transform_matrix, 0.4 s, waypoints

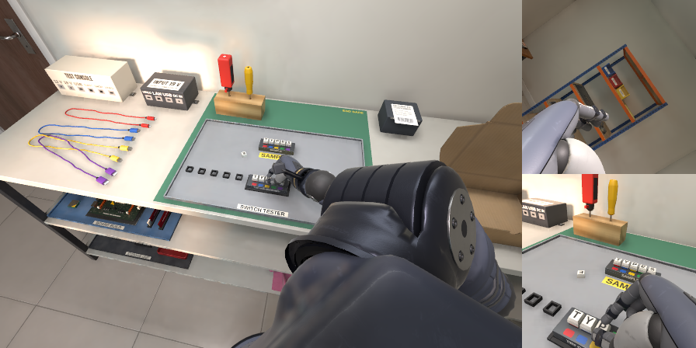R 364 -449 891, 53 20 -83, 54 -83 14, 0, tips 21 36 124, 16 58 126, 6 44 65, -10 42 58, -22 42 52. L 577 299 1397, 96 -24 13, -24 -97 -3, 96, tips 15 12 123, 21 -106 124, 4 -106 125, -13 -107 122, -28 -104 102. Base. Head -52 50. Camera 94 -58 1480, 39 -50 -77, -79 -61 0
right matrix: 0.660 0.536 0.526 0.364 0.518 -0.832 0.199 -0.449 0.544 0.142 -0.827 0.891; gripper: 0.000; thumb: 0.021 0.036 0.124; index: 0.016 0.058 0.126; middle: 0.006 0.044 0.065; ring: -0.010 0.042 0.058; little: -0.022 0.042 0.052
left matrix: -0.134 -0.240 0.962 0.577 0.005 -0.970 -0.241 0.299 0.991 -0.027 0.131 1.397; gripper: 0.096; thumb: 0.015 0.012 0.123; index: 0.021 -0.106 0.124; middle: 0.004 -0.106 0.125; ring: -0.013 -0.107 0.122; little: -0.028 -0.104 0.102
base: 0.000 0.000 0.000
head: -0.909 0.879

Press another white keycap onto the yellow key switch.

right matrix: 0.640 0.579 0.504 0.361 0.562 -0.801 0.207 -0.446 0.524 0.151 -0.838 0.871; thumb: 0.019 0.069 0.108; index: 0.023 0.022 0.106; middle: 0.006 0.045 0.064; ring: -0.011 0.043 0.056; little: -0.022 0.041 0.052
left matrix: -0.131 -0.240 0.962 0.580 0.003 -0.970 -0.241 0.296 0.991 -0.028 0.128 1.397
